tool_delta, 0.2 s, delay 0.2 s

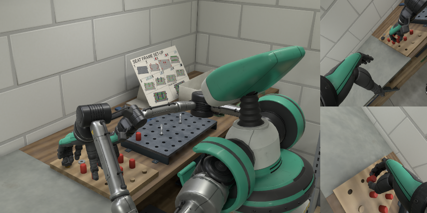R -182 702 1099, 0 100 1, -98 0 19, 16, tips 16 31 124, 24 61 125, 6 62 126, -10 40 62, -21 39 56. L -199 535 831, 0 100 0, 62 0 -78, 96, tips 15 12 123, 21 -106 124, 4 -106 125, -13 -107 122, -28 -104 102. Base. Camera 804, 0 40 92, 100 -1 0

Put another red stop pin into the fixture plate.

R433467451500501508485t501521493i498489496m500488495r500500496l500500497 L500500499 B500500500
